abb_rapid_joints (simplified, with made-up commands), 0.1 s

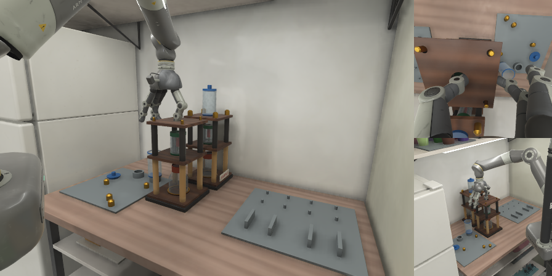R joints -9 38 42 81 -51 84 -87, 553 366 303, 0 -1 -100, -45 89 -1, 55, tips 0 -41 176, 30 99 175, 0 37 177, -30 95 176. Torso joints 803. Base. Camera 187 -419 417, 56 80 -21, 82 -57 2
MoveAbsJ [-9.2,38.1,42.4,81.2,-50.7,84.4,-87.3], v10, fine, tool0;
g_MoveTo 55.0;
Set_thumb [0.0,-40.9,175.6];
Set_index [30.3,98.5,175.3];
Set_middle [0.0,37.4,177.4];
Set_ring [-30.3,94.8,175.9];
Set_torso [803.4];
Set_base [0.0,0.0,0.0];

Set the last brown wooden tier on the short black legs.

MoveAbsJ [-9.2,38.0,42.4,81.3,-50.8,84.5,-87.4], v10, fine, tool0;
g_MoveTo 60.0;
Set_thumb [0.0,-44.1,175.8];
Set_index [30.3,98.4,175.4];
Set_middle [0.0,40.2,177.6];
Set_ring [-30.3,95.5,175.9];
